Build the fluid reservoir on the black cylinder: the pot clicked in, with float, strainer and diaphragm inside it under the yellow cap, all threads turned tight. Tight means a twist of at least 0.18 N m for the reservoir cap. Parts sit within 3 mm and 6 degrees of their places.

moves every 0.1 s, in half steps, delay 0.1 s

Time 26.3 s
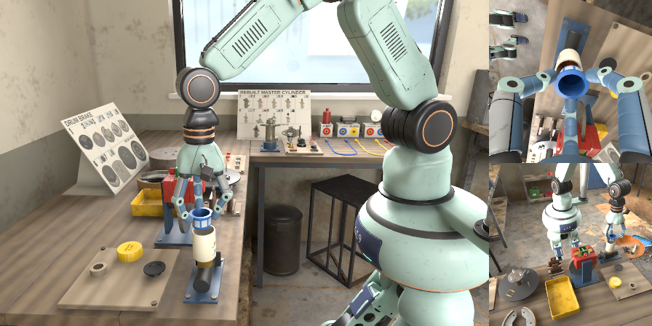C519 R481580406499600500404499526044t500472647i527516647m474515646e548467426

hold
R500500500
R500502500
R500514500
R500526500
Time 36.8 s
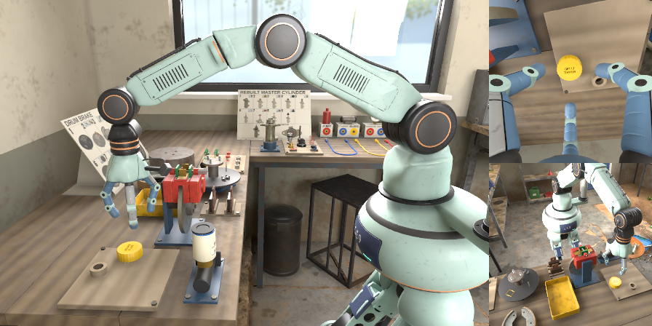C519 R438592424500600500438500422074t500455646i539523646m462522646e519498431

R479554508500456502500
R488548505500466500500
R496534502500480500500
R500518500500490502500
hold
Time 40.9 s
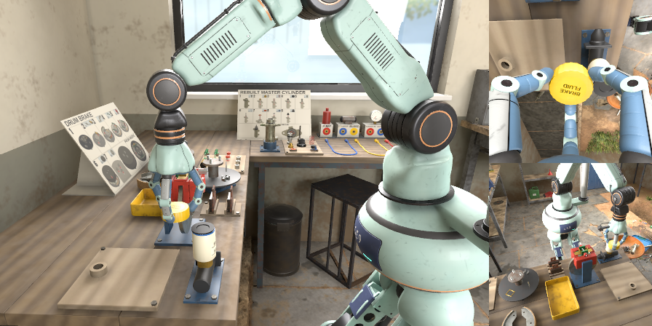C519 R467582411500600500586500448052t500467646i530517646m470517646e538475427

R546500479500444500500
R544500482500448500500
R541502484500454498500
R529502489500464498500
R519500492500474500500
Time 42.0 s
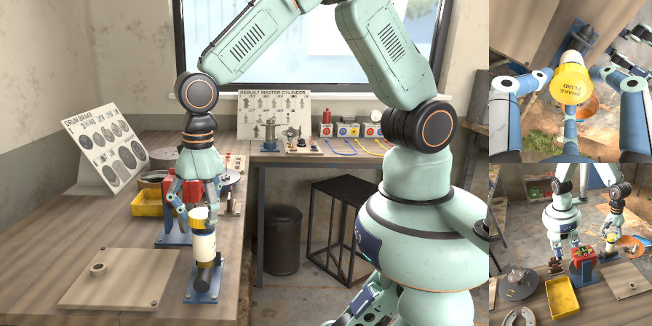C519 R481582406500600501600500502052t500467646i530518646m470517646e547468426

R502520502498500500500
R502524502
R500522500
R500518500
R500514500
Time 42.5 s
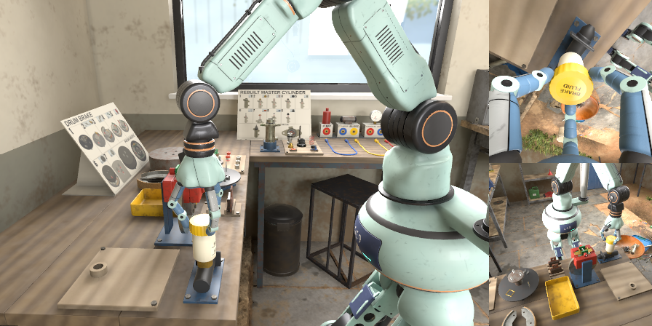C519 R481587406500600500600500502052t500467646i530518646m470517646e545469425

R500508500
hold
hold
R500502500500516500500
R500502502500538500500
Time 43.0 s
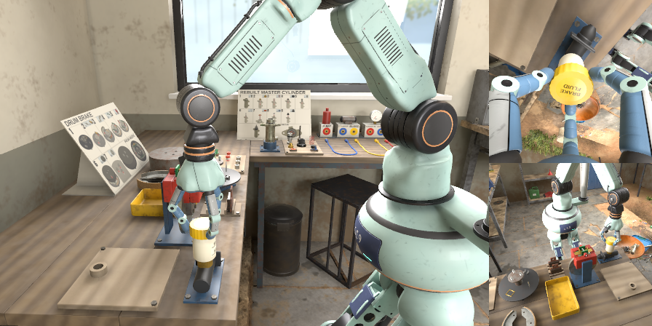C519 R481589406500600500600500498052t500467646i530518646m470517646e544470425

R500504502500568500500
R500504502500590500500
R500504502500602500500
R500504502500606500500
R502502502500606500500
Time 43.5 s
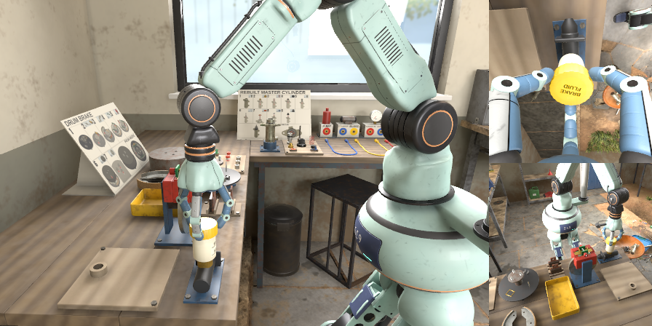C519 R481589406500600500568500427052t500467646i530518646m470518646e544470425

R502504502500606500500
R502504502500606500500
R502502502500602500500
R502504502500606500500
R502504500500606500500
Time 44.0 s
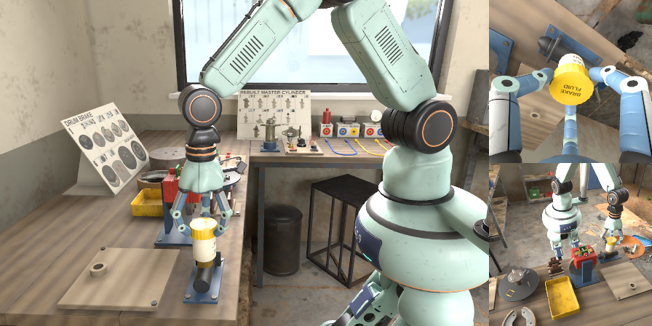C519 R481589406500600500479500402052t500468646i530518646m470518646e544470425

R502504500500606500500
R500504500500604500500
R500504500498602500500
R502504500498602500500
R502504500500604498500
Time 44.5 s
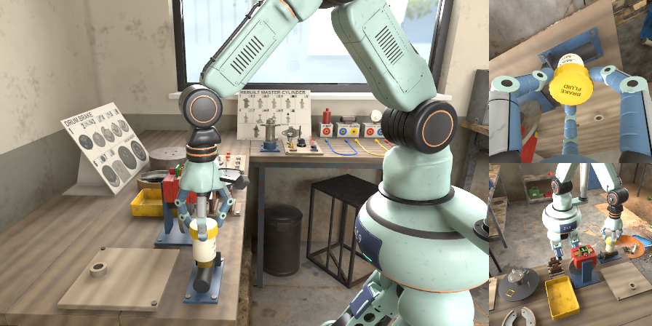C519 R482589406500600499412499453052t500468646i530518646m470518646e544470425

R500504500500604498500
R500504500500604500500
R500504500500604500500
R500504500500604500500
R500504500500606500500
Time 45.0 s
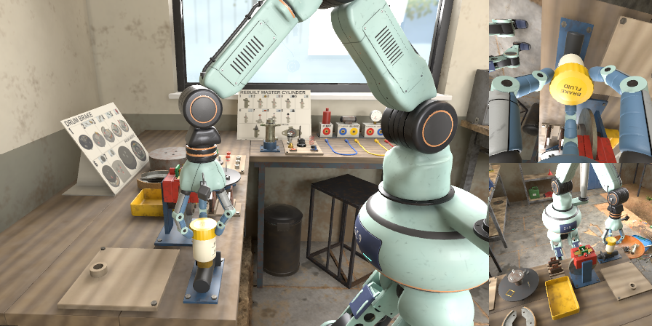C519 R482589406500600500411500545052t500468646i530518646m470518646e544470425

R500504500500604498500
R500504500500604498500
R500504500500606500500
R500504500500606500500i483491494m517492495
R500504500500604500500
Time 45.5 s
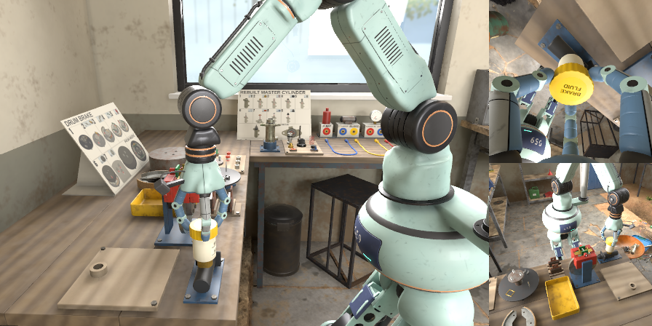C519 R481589405500600500487500599052t500468646i530518646m470518646e544470425

R498504502500604500500
R498504502500604498500
R500504502500602498500
R500504502500584500500
R500504502500562500500t500509498i487494496m513493497
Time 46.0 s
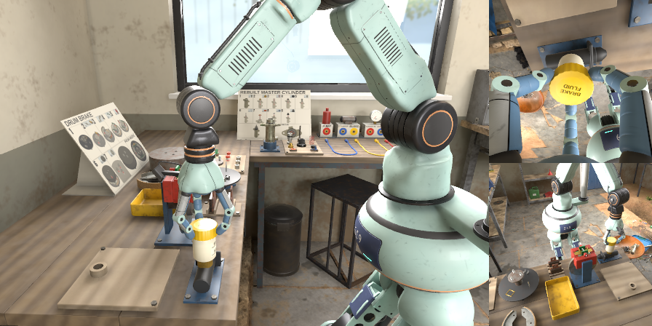C519 R481589406500600500576500565052t500467646i530517646m470518646e544470425

R500504500500536500500t500503499i495498499m504498499
Rt500499500i501500500m499501500
Rt500497500i503501500m498502500
R500502500500496500500t500495500i504502500m496502500
R500500500500482500500t500492500i506504500m494503500
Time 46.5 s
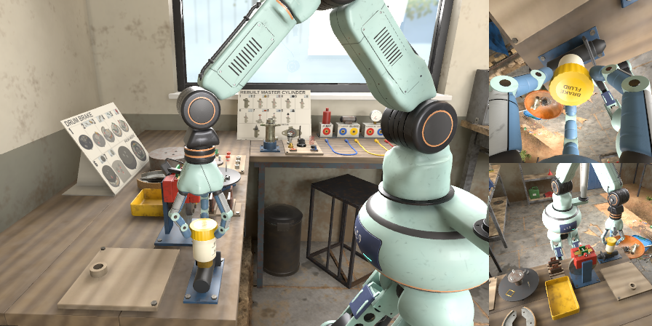C519 R481590406500600500585500552057t500465646i533518646m468519646e544470425

R500500500500466500500i504503500m496502500
R502500500500436500500
R502500500500408500500
R502500500500396500500
R500500500500394500500
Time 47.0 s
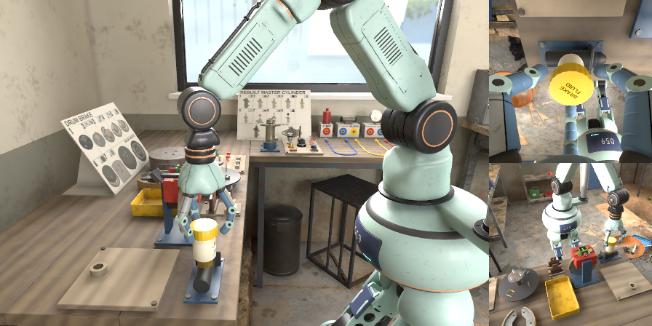C519 R481590406500600500535500594069t500458646i537521646m464521646e544470425

R500500500500396500500
R502500500500394500500
R502500500500394500500
R500500500500394500500
R500500500500396500500
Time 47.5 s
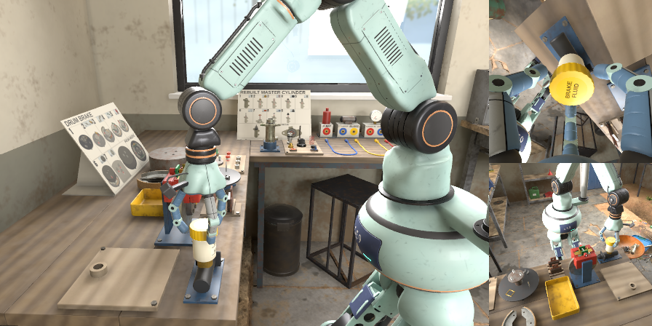C519 R482590406500600500442500581069t500458646i537521646m464521646e544470425

R502500502500396500500
R502500502500394500500
R500500502500394500500
R500500502500396500500
R500500502500396500500
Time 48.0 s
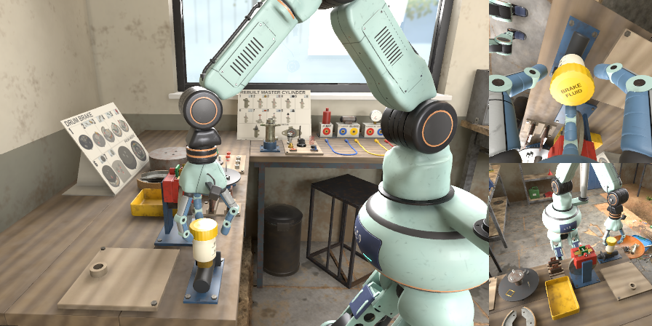C519 R482590406500600500400500507069t500458646i537521646m464521646e544470425

R498500500500394500500
R498500500500394500500
R498500502500394500500
R500500502500394500500
R500500500500392500500
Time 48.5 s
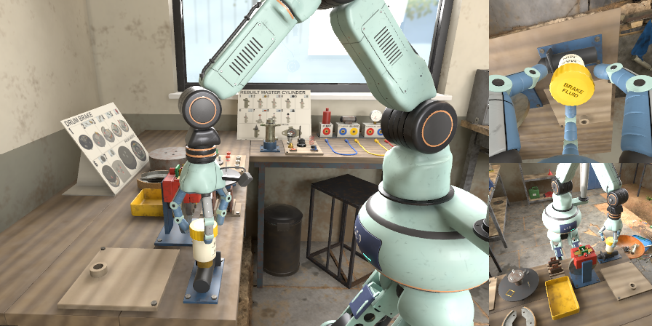C519 R481590406500600499438500421069t500458646i537521646m464521646e544470425

R498500500500394500500
R498500500500396500500
R498500500500396502500
R498500500500394502500
R500500498502394500500
